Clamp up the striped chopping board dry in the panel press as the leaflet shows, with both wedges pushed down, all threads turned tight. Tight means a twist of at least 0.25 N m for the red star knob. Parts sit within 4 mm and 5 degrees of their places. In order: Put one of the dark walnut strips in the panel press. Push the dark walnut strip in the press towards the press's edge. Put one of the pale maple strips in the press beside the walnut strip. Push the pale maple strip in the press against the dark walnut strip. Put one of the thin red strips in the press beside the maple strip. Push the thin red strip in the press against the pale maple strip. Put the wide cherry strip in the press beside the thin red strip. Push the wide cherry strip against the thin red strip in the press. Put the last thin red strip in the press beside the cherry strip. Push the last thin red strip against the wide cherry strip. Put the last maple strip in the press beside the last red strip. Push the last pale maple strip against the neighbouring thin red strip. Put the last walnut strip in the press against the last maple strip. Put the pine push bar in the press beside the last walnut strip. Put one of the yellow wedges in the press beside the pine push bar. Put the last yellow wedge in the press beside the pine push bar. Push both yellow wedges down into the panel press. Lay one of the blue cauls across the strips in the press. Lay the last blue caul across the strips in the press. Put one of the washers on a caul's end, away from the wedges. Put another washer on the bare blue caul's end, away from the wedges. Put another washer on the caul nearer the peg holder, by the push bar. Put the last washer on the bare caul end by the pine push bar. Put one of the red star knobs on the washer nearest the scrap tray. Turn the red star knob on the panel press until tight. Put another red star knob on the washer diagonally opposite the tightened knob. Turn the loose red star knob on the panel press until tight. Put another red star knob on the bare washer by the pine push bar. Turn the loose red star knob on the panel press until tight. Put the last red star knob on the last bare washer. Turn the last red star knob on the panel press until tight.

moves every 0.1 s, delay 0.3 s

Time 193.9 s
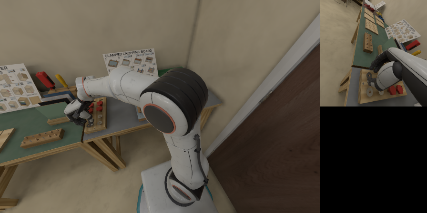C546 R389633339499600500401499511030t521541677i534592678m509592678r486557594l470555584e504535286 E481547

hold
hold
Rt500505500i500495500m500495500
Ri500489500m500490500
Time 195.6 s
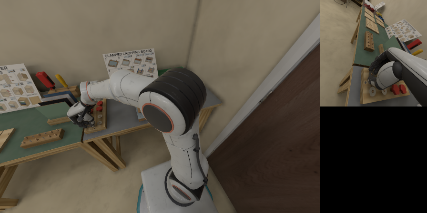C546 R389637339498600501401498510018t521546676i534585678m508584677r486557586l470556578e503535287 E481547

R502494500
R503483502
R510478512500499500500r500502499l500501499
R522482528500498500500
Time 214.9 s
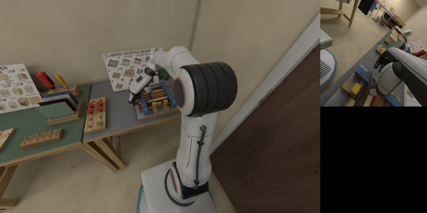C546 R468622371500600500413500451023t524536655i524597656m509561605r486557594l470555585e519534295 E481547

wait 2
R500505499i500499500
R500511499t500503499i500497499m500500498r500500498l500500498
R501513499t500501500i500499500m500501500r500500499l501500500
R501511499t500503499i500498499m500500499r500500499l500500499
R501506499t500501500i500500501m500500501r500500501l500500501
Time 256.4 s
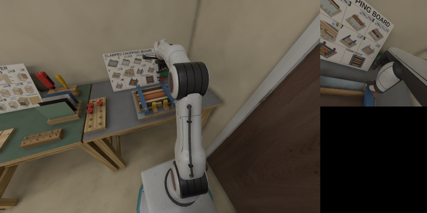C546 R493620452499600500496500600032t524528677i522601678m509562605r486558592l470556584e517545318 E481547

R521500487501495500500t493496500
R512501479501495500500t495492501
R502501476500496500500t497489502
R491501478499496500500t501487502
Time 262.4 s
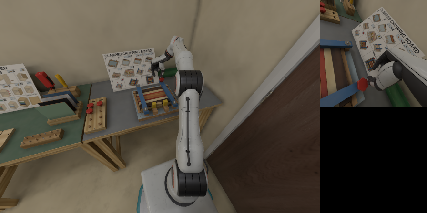C546 R491621453499600500413500550014t525546674i522601678m509562605r486557594l470556585e525560337 E481547

R506501481499500500500i500488500
Rt508499501i500490499
R499499499499501500500t504507498i501494498m500500499r500500498l500500499
R500500499t505523493i503482493m500500496r500500496l500500496
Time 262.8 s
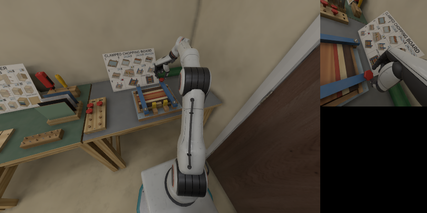C546 R499621444500600501410499543022t513538675i522600679m509562605r486557594l470556585e527554330 E481547

Rt506538487i505470488m500499495r500500496l501500496
Rt506540486i505466487m500500495r500500496l501501496
R499498498500505500500t506540486i505465487m500500495r500500496l501501496
R499498498500515500500m500500496r500500496
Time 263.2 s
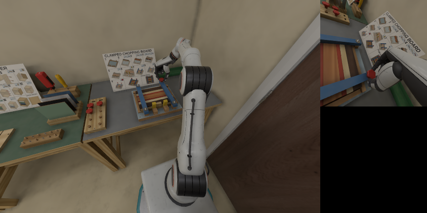C546 R499622443499600500410499545017t519539676i522593678m509562604r486557592l470556583e527553329 E481547

R499498499500523500500m500500496r500501496l500501497
R499498499500526500500i504465486m500500496r500501496l500501497
R500498499501526500500t512539485m500500496r500501496l500501497
R500497499501526500500t515539486m500500496r499501496l500501497
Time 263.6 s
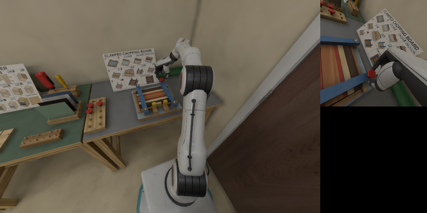C546 R499622443499600500415500553015t516541676i524592677m509562598r486557587l470557578e527550327 E481547

R499497499501526500500t517539486m500501496l500501497
R497497498501526499500
R497497497501526499500t518538486i504468487m500502498r500502499l500501499
R496497497501526500500t520538486i504469488r500502499
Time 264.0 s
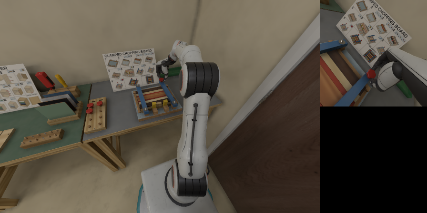C546 R500622443499600499441500581012t511543675i523591677m509562593r486558582l469558574e524544317 E481547

R496497497501527500500
R496497497500527499500t522537486r499502499
R495497498500523499500
R495496498500517499500t525537486
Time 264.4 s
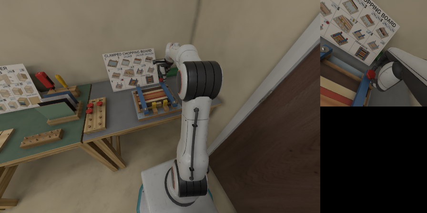C546 R500622443499600500475500597012t509544675i522590676m509564589r486559580l469559573e522540311 E481547

R495496498500512500500
R500499499500500500500
Rt527538486
hold
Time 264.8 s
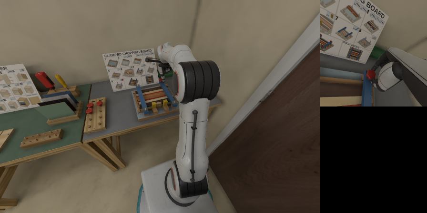C546 R500622443499600500506500600011t507544674i523590677m509564589r485561579l469560572e519539309 E481547

hold
Rt526538485
R500499499500500500500
hold
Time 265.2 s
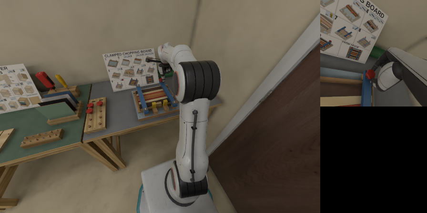C546 R501622443499600500504500600012t510544675i523590677m509564589r485561579l469560572e519539309 E481547

hold
Rt510535487i506469488
hold
hold
Rt507518495i501483494
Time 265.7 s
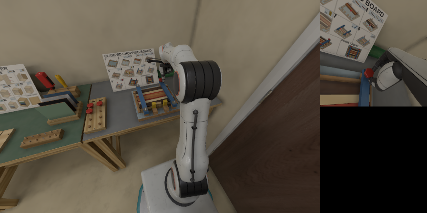C546 R502622443500600500503500600008t519545675i522586676m509564589r485561579l469560572e519539309 E481547

Rt505499500i499499499
Rt504495501i498502500
Rt505495501i500503500
Rt506495501i500502500r501500500l499500500
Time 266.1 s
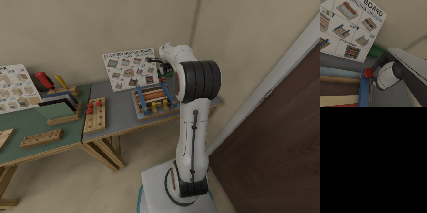C546 R503622443500600500505500600003t514550673i525585676m509564589r485561579l469560572e519539309 E481547

Rt506497501i500502500
Rt509491501i500506500m500499505r501498503l500498503
Rt511490502i499510501m500499508r500499505
Rt513491502i499511502m500499508r500496507l502497507
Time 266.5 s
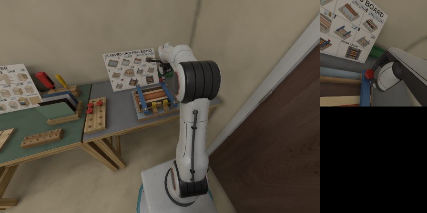C546 R502622443500600500505500600013t511543674i523590676m509564589r485561579l468560572e519539309 E481547

Rt506496501i499504501m500500509r499498509l501499503
R500495499t500500501i500499500m500499508l502497505
R499484498500501500500t497502500i500497500m500499505r500501505l501498504
R491476495500500500500t497501500i499500500m500500503r500500503l501500502
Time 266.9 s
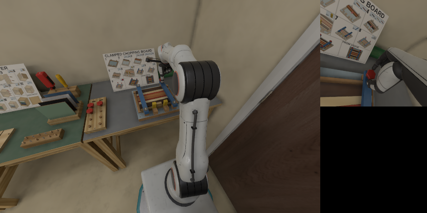C546 R501622443499600500504500600028t522533676i522600678m509563597r486559584l468557576e519539309 E481547

R476480488500496500500m500500502r500500503l501500503
R462489481500492500500
R454497477500490500500r500500501
R452501476500489500500i500499500l500501502
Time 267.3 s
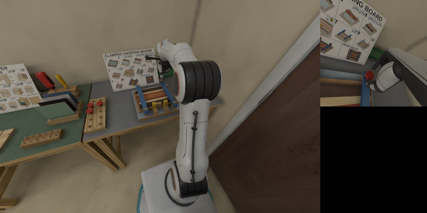C546 R499617442499600500505500600027t522533677i522600678m509561604r486557592l470555582e519539308 E481547

R451504476500489500500l500501501
R451504476500489501500
R451503475499488501500
R452503475499488501500
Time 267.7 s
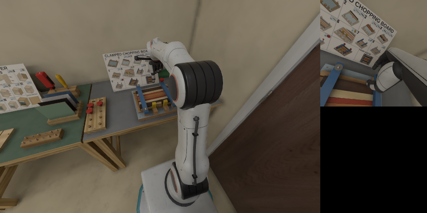C546 R481615433500600500491500600028t521533677i521601678m509561605r486557594l470555584e516537302 E481547

R451503475500489501500
R451503475500489501500
R451503475499489501500
R452504476499489501500
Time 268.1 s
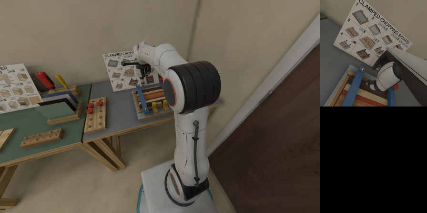C546 R460617423500600500474500597028t521533677i521601678m509561605r486557594l470556584e513536298 E481547

R451504476500489501500
R451504475500489501500
R452503476500489502500
R452502476500489502500
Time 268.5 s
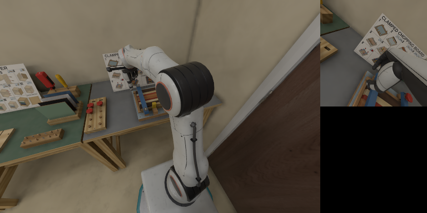C546 R438618412501600500459500591028t521533677i521601678m509561605r486557594l470556584e509536297 E481547

R453503476499489501500
R452504476499489501500
R452503476500489501500
R452503476500489501500
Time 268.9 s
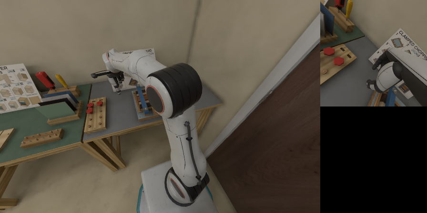C546 R417620402500600500444500583028t521533677i521601678m509561605r486557594l470556584e504538298 E481547

R453503476500489502500
R453503477500489502500
R454502478500490502500
R462504481500492501500
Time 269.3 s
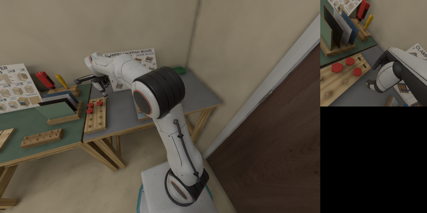C546 R399622393501600500433501574028t521533677i521601678m509561605r486557594l470556584e496541300 E481547

R477509488500495501500
R490510495500497502500
R498505499
hold
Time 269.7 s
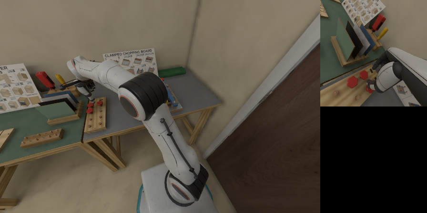C546 R378624383501600500422501563028t521533677i521601678m509561605r486557594l470556584e486546302 E481547

hold
hold
hold
hold
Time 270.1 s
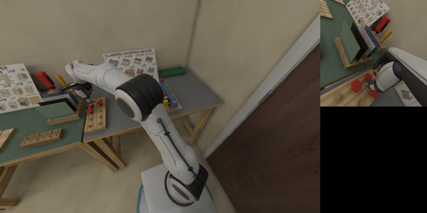C546 R374627381500600500420500559028t521533677i521601678m509561605r486557594l470556584e485547303 E481547

R502499500
R503499500
hold
hold
hold
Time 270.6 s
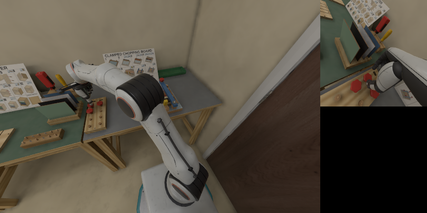C546 R374627381500600500420500560028t521533677i521601678m509561605r486557594l470556584e485547303 E481547

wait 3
R503505496
R506512494500499500500
R505513495
R503510498t500503500i500498500
R501506499t500508500i500492500
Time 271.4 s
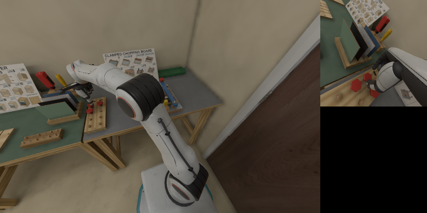C546 R375628380500600500420500560028t521533677i521601678m509561605r486557594l470556584e485546302 E481547

R501503499t500501500i500499500
R501500500t500504499i500495499m500500499r500500498l500500499
Rt500508498i501492498m500500496r500500496l500500496
Rt501512498i501488498m500499495r500500496l501501496
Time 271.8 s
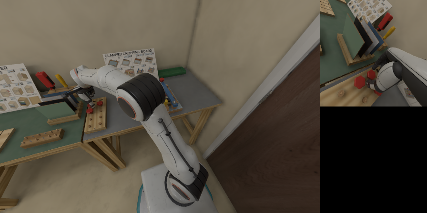C546 R376633379500600500419500559026t521534677i521600678m509561605r486557594l470556584e486546302 E481547

R501499499m500500495r500500496l501501496
Rm500500495r500500496l501501496
Rt501510498i501491498m500500495r500500496
R501493499m500500496r500501496l500501497
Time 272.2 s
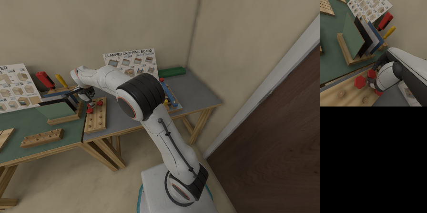C546 R376634379500600500419500559017t521539676i522594677m509561602r486557591l470556581e486546302 E481547

R502483499m500500496r500501496l500501497
R511475498500499500500m500500496r500501496l500501497
R527475496m500500496r500501496l500501497
R541480494500498500500
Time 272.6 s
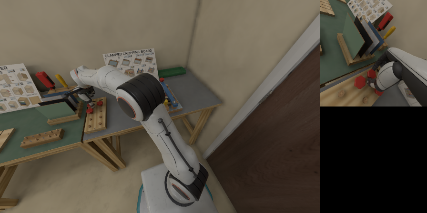C546 R376633379500600500419500559017t521539676i522593678m510561596r486557586l470557577e486546302 E481547

R548487492500497500500m500502498r499502498l500501498
R552492491499497499500
R553493491499497499500
R554493491m500501499r500502499
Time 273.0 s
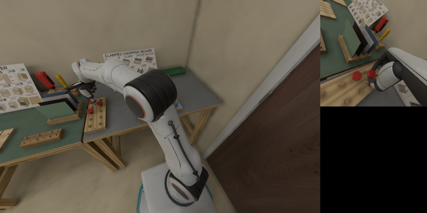C546 R383624378500600500419499558017t521539676i522594678m510561592r486558582l469558574e494541298 E481547

R553493491499498499500
R553494491499497499500
R553493492499497498500
R554493492499497498500
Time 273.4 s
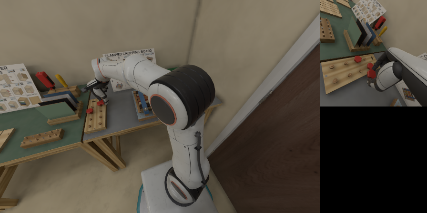C546 R407620374499600501416498555018t521539676i522594678m510563590r486560580l469559572e509534288 E481547

R554493491499497499500
R553494491499497499500
R553494491499497498500
R554493492499497498500
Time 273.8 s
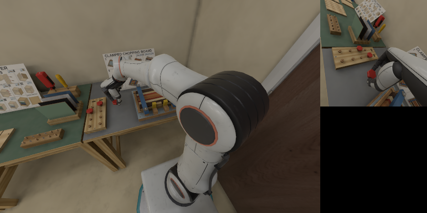C546 R429618371499600501414498551018t521539676i522593678m510564589r486561580l469559572e521531277 E481547

R553493492499497498500
R551494492499497498500
R548495492
R538499494498498498500
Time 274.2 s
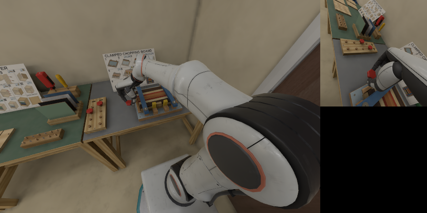C546 R449615368498600501412498548018t521539676i522593678m510564589r486561580l469559572e528531264 E481547

R524506497
R511509499
hold
hold
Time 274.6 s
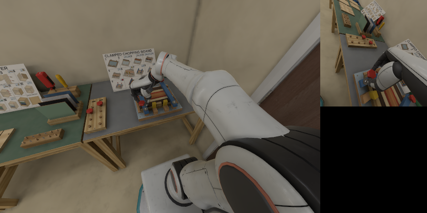C546 R471613364498600501410497544018t521539676i522593678m510564589r486561580l469559572e529533255 E481547

hold
hold
hold
R500501500
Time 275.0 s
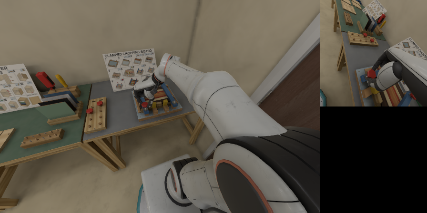C546 R474615364499600500410499544018t521539676i522593678m510564589r486561580l469559572e528533255 E481547

hold
R500500500
hold
hold
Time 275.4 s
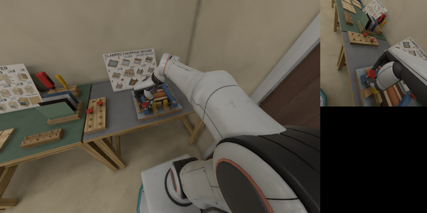C546 R474616364499600500410500544018t521539676i522593678m510564589r486561580l469559572e528533255 E481547

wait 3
R501501500501500500500
R501503500502500501500
R502504499
R502504499502500501500
R501504499502500501500
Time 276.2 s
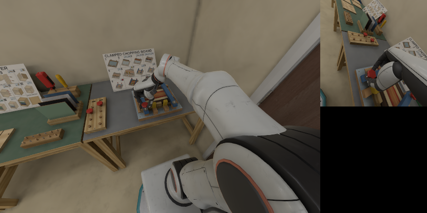C546 R474616364500600500410500544018t521539676i522593678m510564589r486561580l469559572e528533255 E481547

R501505500501500501500
R501504500
R501505500
R500505500
